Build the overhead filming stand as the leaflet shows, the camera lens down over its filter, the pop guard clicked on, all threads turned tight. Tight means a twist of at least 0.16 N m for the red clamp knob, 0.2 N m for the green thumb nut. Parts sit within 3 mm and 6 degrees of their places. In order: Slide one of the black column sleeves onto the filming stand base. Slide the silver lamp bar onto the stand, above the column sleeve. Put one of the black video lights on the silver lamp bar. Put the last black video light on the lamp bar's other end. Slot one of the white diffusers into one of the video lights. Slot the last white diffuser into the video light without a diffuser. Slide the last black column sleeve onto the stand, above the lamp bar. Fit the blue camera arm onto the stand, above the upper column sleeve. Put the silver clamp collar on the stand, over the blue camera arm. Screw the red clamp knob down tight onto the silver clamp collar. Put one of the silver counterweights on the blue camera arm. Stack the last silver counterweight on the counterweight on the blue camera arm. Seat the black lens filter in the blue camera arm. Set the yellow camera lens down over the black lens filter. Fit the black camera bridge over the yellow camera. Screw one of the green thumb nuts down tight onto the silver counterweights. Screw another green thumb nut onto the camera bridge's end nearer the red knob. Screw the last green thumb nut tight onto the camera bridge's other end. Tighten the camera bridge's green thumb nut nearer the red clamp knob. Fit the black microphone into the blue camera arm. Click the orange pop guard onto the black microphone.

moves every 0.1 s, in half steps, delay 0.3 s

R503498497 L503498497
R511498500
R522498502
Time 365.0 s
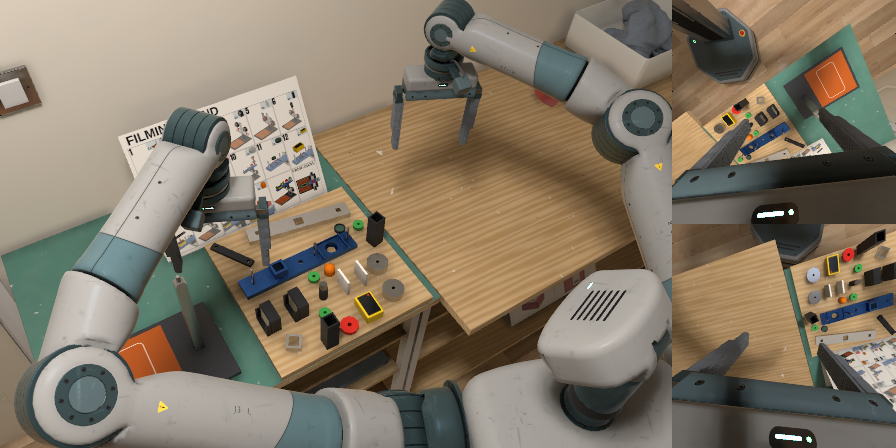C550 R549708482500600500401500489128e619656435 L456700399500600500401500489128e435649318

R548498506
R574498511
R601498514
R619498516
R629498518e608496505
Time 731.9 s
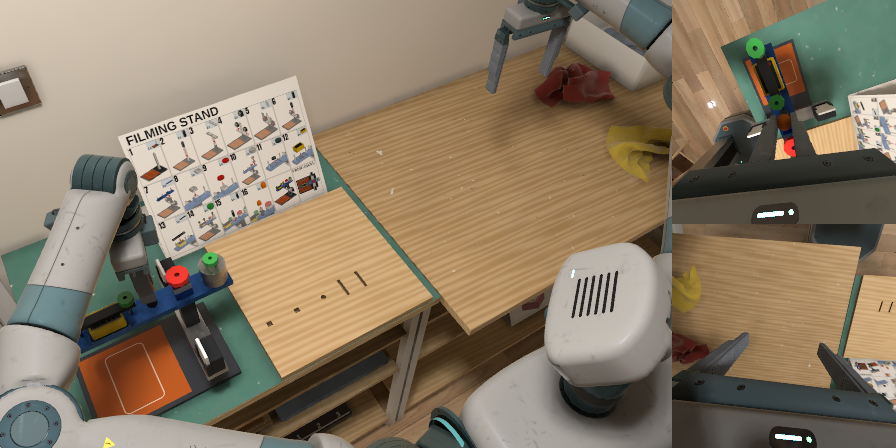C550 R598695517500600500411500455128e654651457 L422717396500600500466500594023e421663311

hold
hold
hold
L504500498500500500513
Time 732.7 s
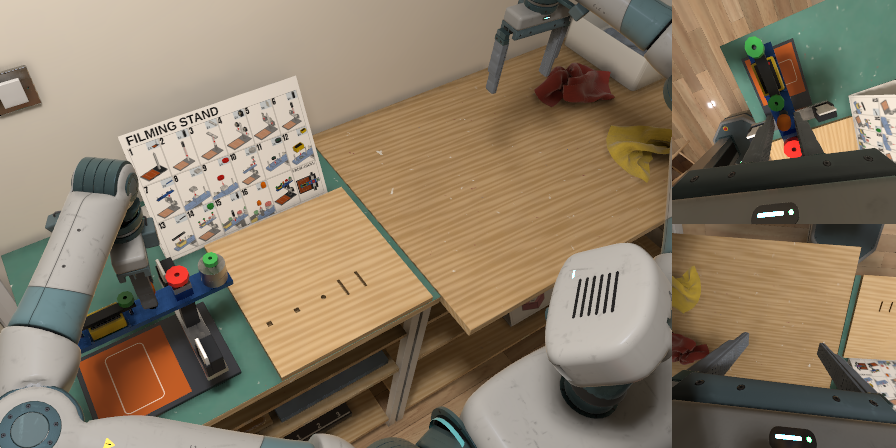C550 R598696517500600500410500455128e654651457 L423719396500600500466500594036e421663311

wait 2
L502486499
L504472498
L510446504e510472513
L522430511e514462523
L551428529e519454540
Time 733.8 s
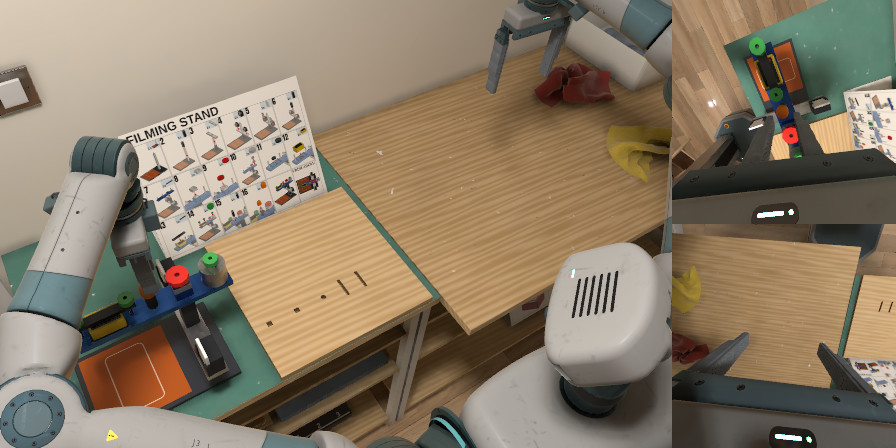C550 R598695517500600500410500455128e654651457 L428707399500600500466500594036e424656317

L608476563e535460581
L608480563e539464584
L608484563e543466582
L602488559e544470579
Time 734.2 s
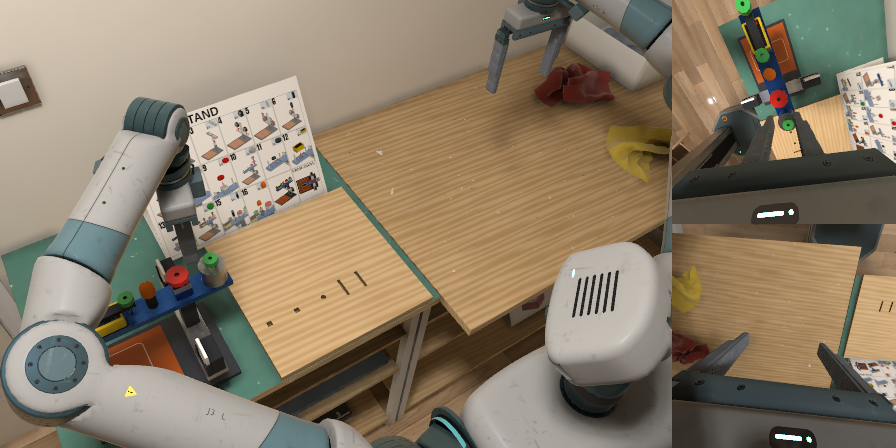C550 R598696517500600500411500455128e654651457 L446702411500600500466500594036e429647329

L591492553e540476570
L569496541e531484554
L547498526
L524500512
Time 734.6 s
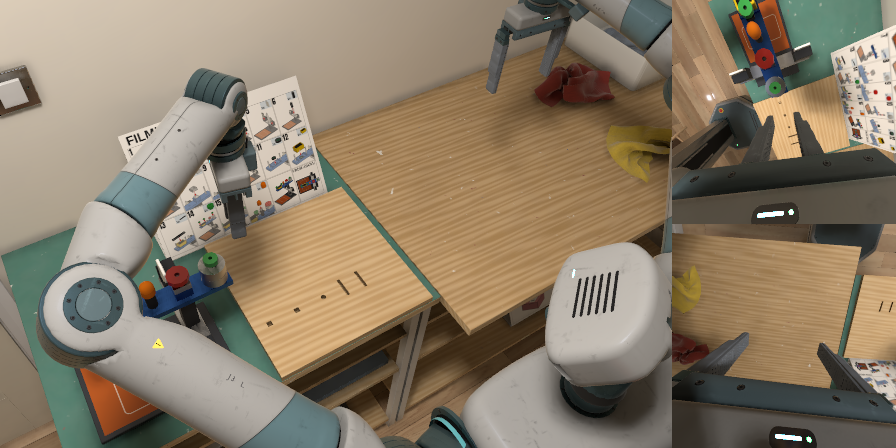C550 R598696517500600500411500455128e654651457 L464699421500600500466500594036e437642343

hold
L502498499
hold
hold
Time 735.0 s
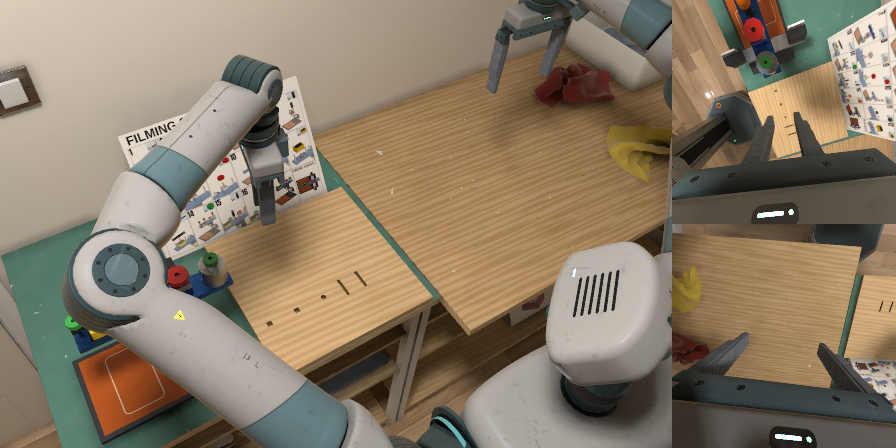C550 R598696517500600500411500455128e654651457 L472699426500600500466500594036e440640347

hold
hold
hold
hold
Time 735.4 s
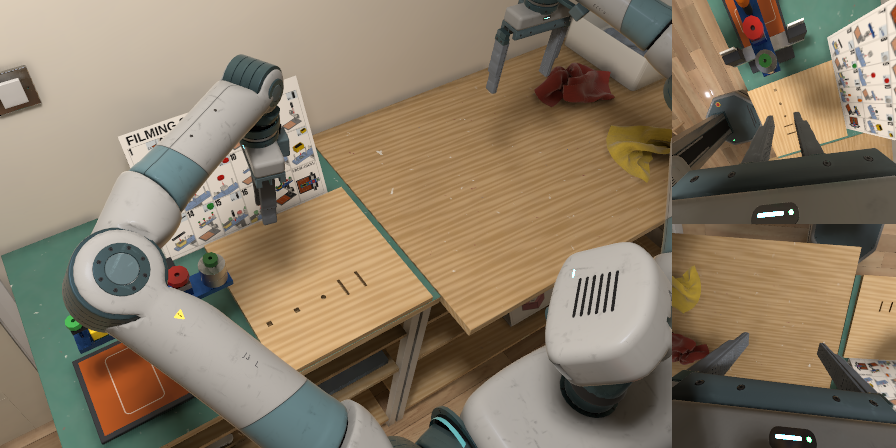C550 R598696517500600500411500455128e654651457 L472699426500600500466500594036e440640347

hold
hold
hold
hold
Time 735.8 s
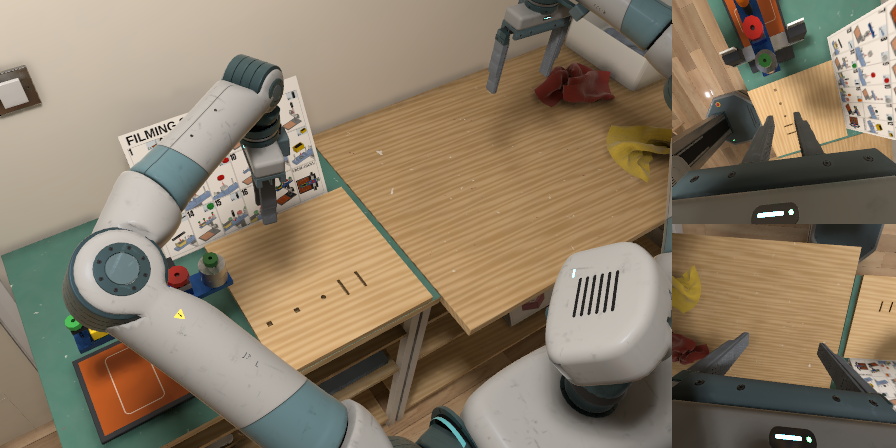C550 R598696517500600500410500455128e654651457 L472699426500600500466500594036e440640347

done
